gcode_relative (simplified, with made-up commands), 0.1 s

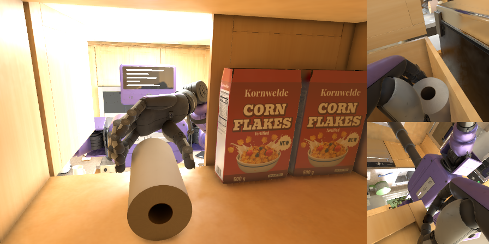R 463 -288 59, 5 100 0, -82 4 -57, 5, tips 29 61 194, 31 106 197, 11 79 110, -17 75 98, -39 74 89. L 973 -20 61, 92 -2 -39, 0 100 -6, 146, tips 26 4 218, 37 -168 219, 7 -168 219, -22 -169 213, -48 -168 186. Camera 1490 -53 310, -94 19 -27, 19 98 2

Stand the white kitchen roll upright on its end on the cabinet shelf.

T1 G91 G1 X0.0 Y0.0 Z0.0 A0.0 B0.0 C0.0 S0.0
T2 G91 G1 X0.5 Y0.0 Z0.1 A0.0 B0.0 C0.0 S146.6
